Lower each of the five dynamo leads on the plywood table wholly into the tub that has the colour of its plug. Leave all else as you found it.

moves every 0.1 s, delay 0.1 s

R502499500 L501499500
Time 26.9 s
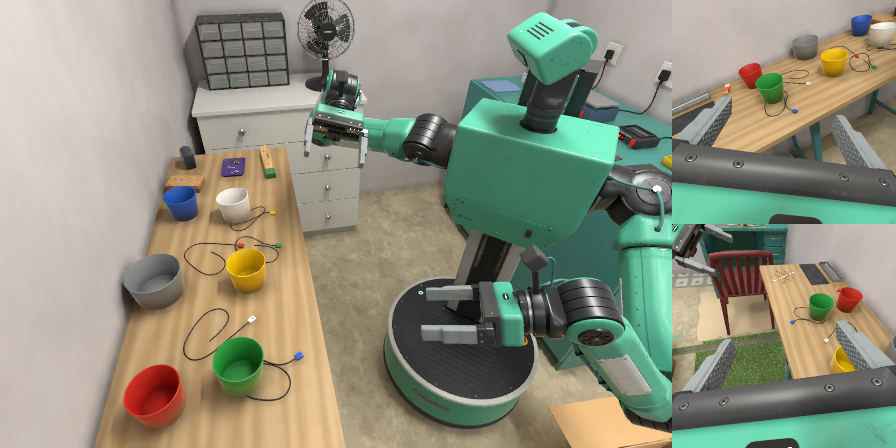C540 R500600424492537408403475499110e490640544 L535619339406527520529537588110e651672328

Re498502497
Re496506493
R501499501e495509490
Re494511488
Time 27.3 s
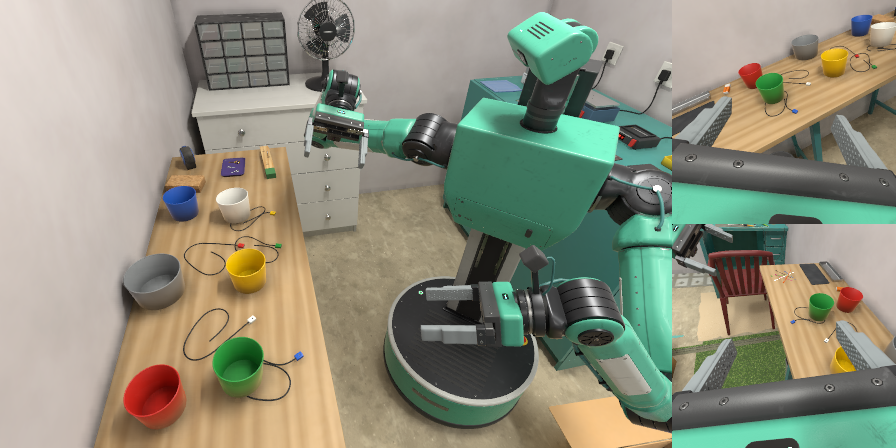C540 R500600424492538408403475498110e489642542 L535619339406527520529537588110e650671328

Re494510488 L502499501
Re494509487
Re494510487
R502499500e493510485
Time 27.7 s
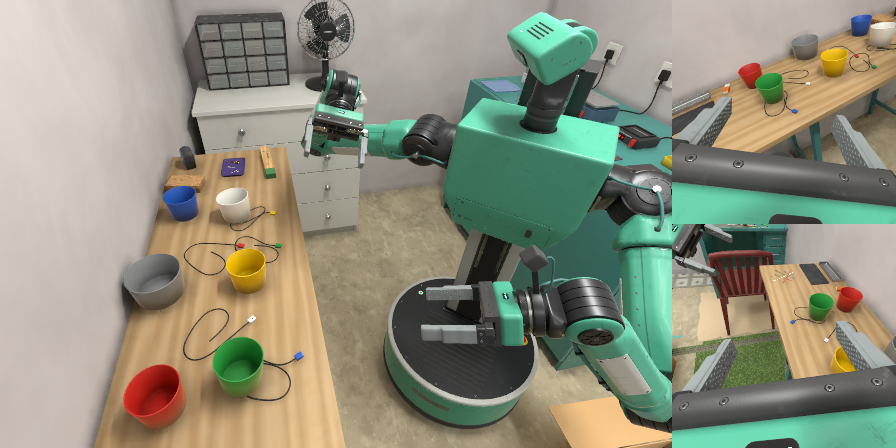C540 R500600424492538408403475499110e487646537 L535619339406527520529537588110e650671328

Re493511483
Re493511482
Re494511482
Re494512481
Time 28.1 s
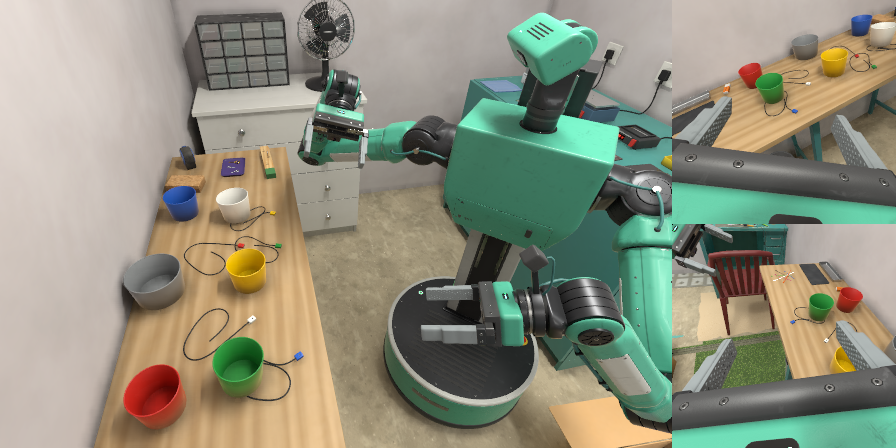C540 R500600424492538408403475499110e484651530 L535619339406527520529537588110e650672328

R502498500e493511479
Re493512477
Re494512475
Re494513473
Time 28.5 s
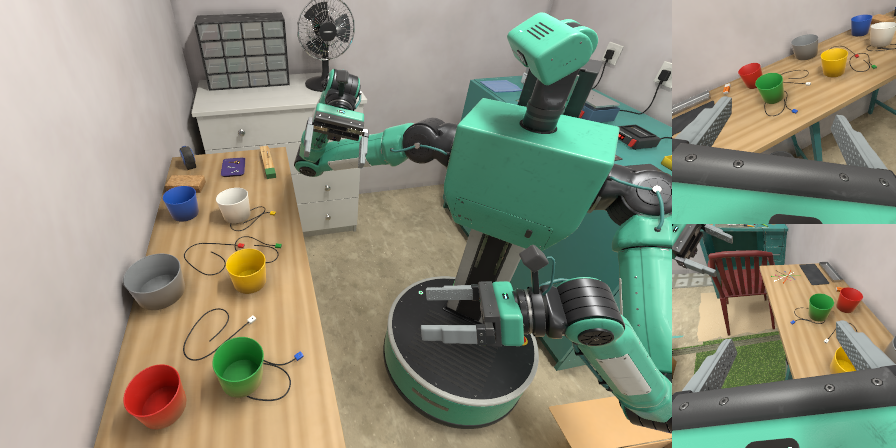C540 R500600424492537408403475499110e481656521 L535619339406527520529537588110e650671328

R502499500500500500460e494512472
R495501495501501500460e495508480 L503499497
R486504489501503499460 L506498493500499500500
R483510478502507497460 L511497486500496500500
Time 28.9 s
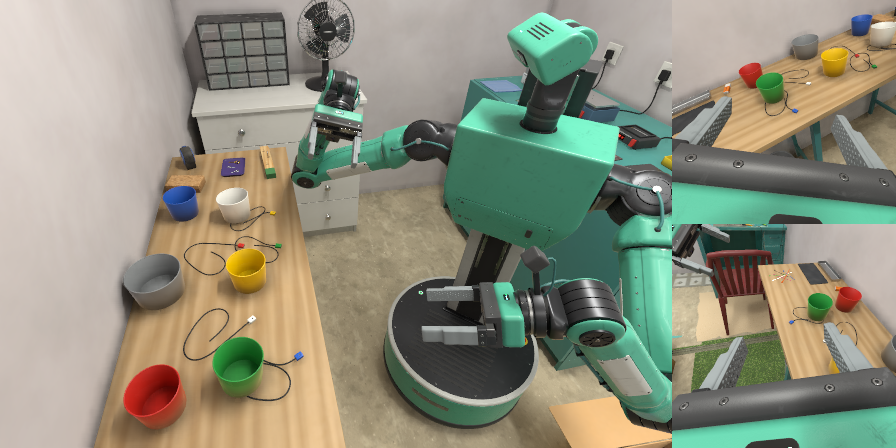C540 R499600424491538408403475499084e479661511 L535619339406527520529537588110e651671328

R485516466503510496462 L516496478500494500500
R490518461504512495500 L522494471500493501500
R495518462504513495500 L524494468500493501500
R494518463503514495500e485465493 L524494468500493500500
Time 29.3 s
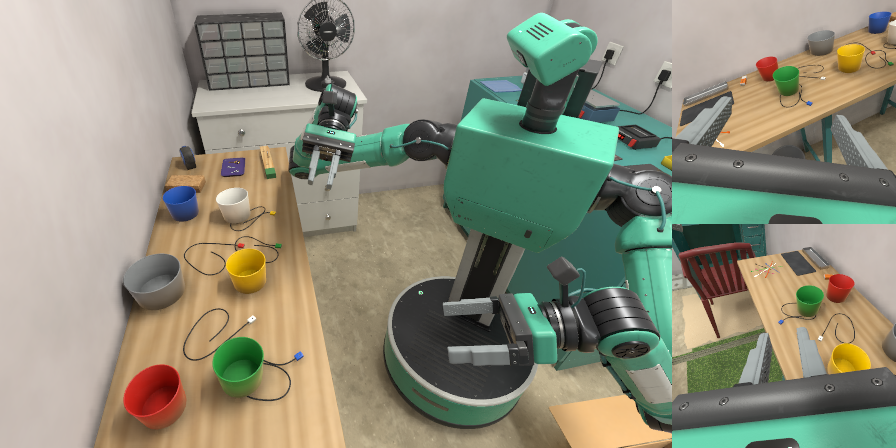C540 R492608408480544412402482513028e476654513 L542617328404527511521537590110e657671326

R489519463503513495500e486485468 L521495472500493500500
R485519460503513494500 L518496475500494500500
R484520457504514494500 L513497482500496500500
R483521454504515494500 L509497488500497500500
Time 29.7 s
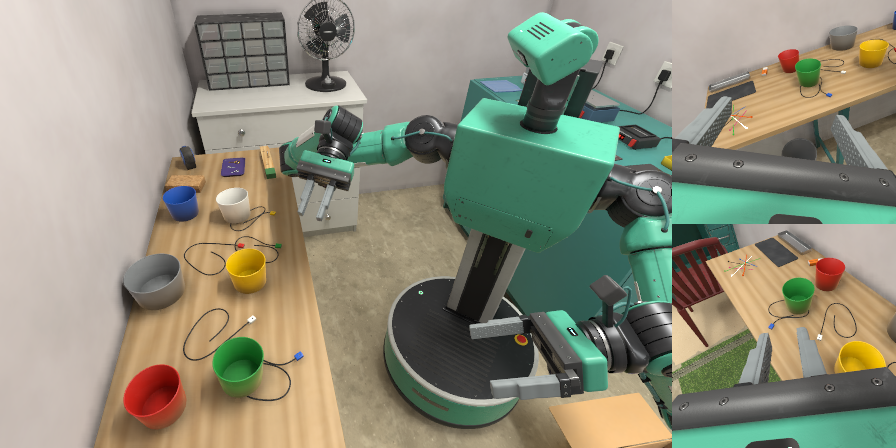C540 R486616392468550420406489531028e470646503 L550616316404527503513537592110e665669325

R483522453504516494500 L505498495
R483523453504516494500 L503499499
R483522453505515494500
R483522453505516494500
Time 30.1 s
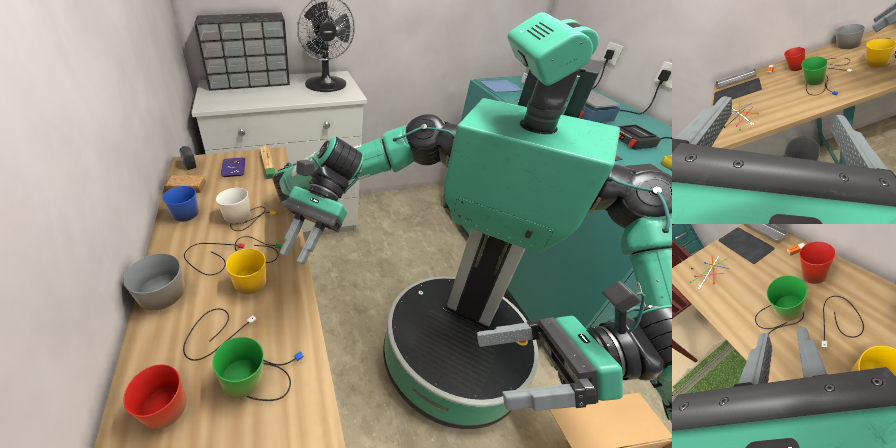C540 R478626372456559432414495551028e470652476 L552615314404527501511537592110e667669324

R483522454504516494500e505494455
R483523453504516494500e502481460
R482522454504516494500e502477462 L501498501
R482522454504516493500e504474461
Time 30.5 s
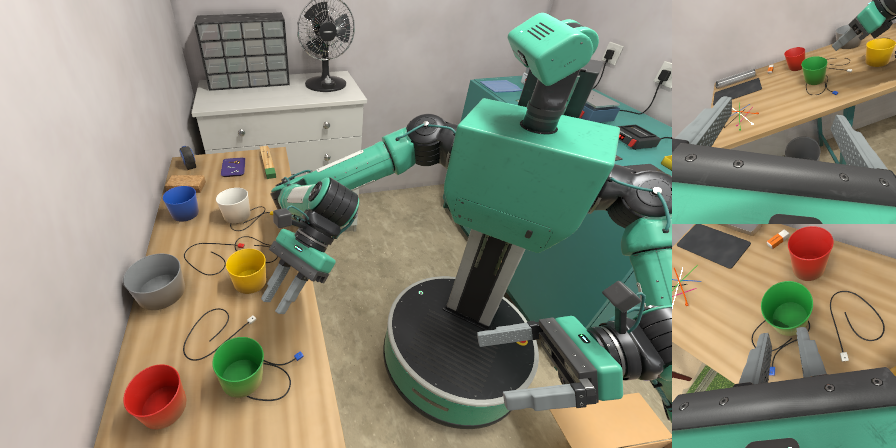C540 R470636351449568448427498569028e472649456 L552615314404527501511537592110e667669324

R483521457504515494500e507475461
R485518461503513495500e512484460
R490513472502509496500e511490470
R494508482501506497500e506488482
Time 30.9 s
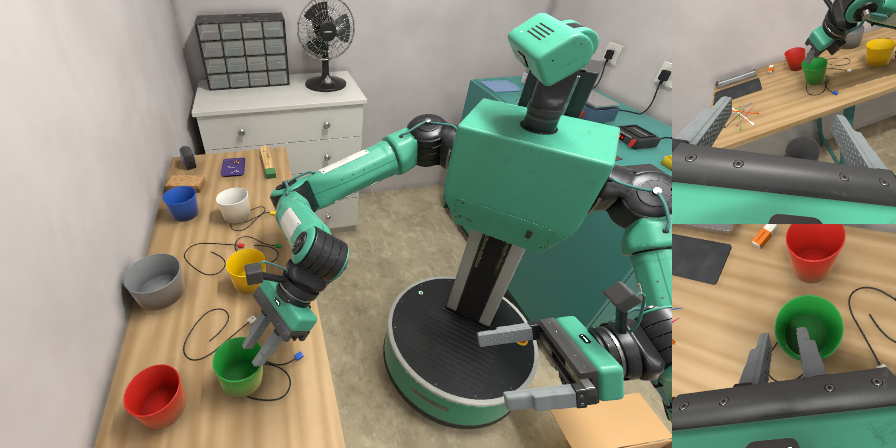C540 R464645334446575463443499582028e475640440 L552615314404527501511537592110e667669324

R497502492e502490491
R499500498
hold
hold
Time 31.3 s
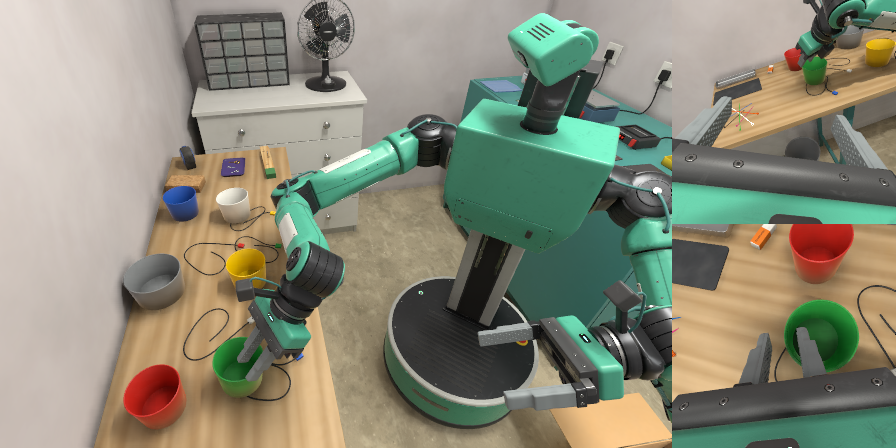C540 R462647330446577465446500584028e476636435 L552615314404527501511537592110e667669324

R500499501500501500500
hold
R501498501500500500500
R501498501 L501498502
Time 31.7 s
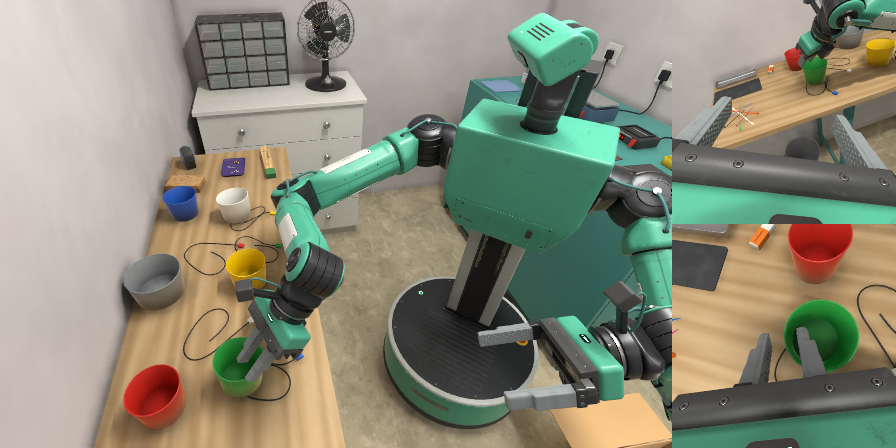C540 R462647330446577466446500584028e476636435 L552615314404527501511537592110e667669324

hold
hold
hold
R498504499
R496510498
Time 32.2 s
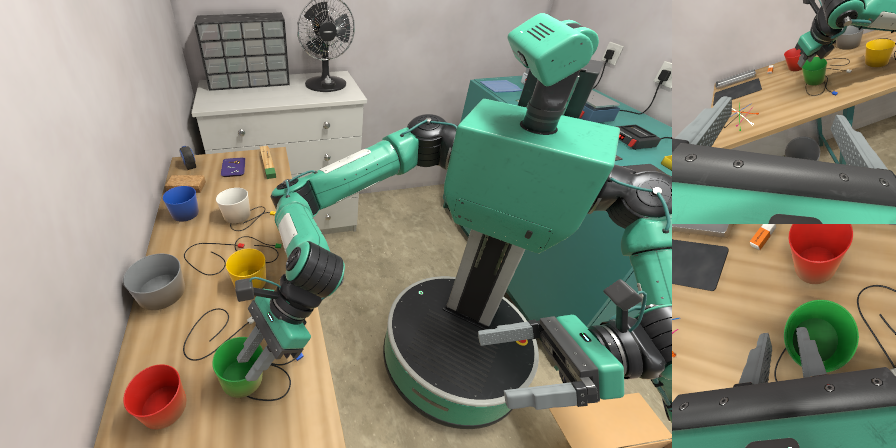C540 R462646330446577465446500584028e476636435 L552615314404527501511537592110e667669324

R495518497
R496522498
R498520500
R500514501
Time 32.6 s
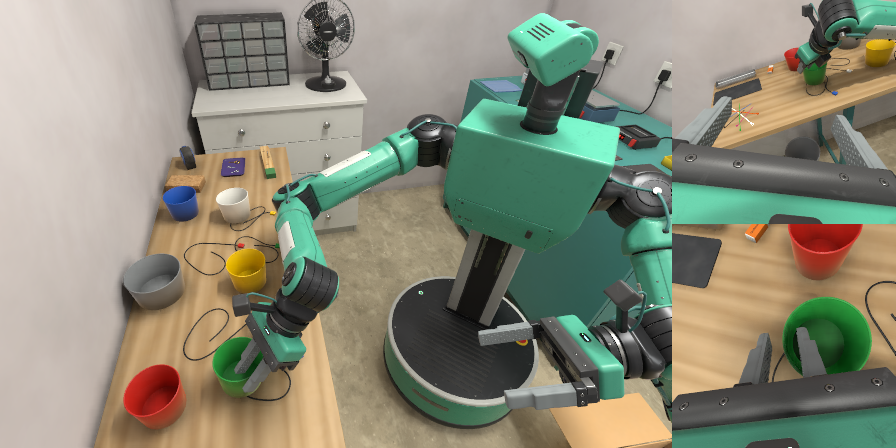C540 R460655329446577466446500584028e477639436 L552615314404527501511537592110e667669324

R501507501
hold
R501499501
R501499501500500500472
hold
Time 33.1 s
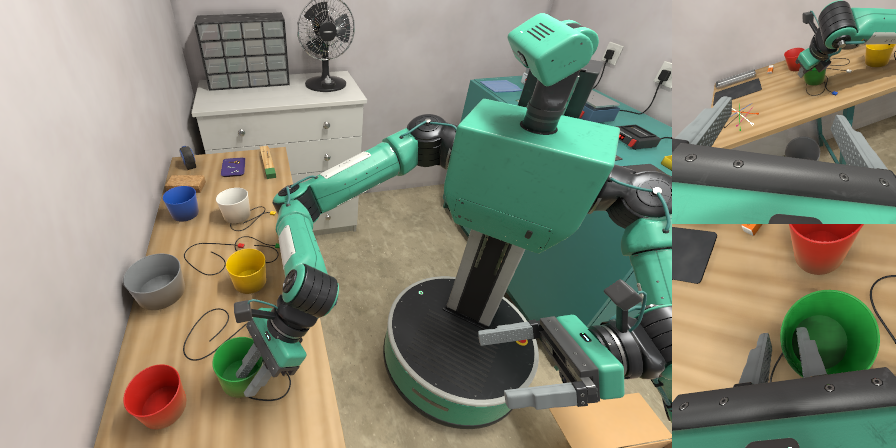C540 R460658329446577466446500584028e477641436 L552615314404527501511537592110e667669324

hold
hold
hold
hold
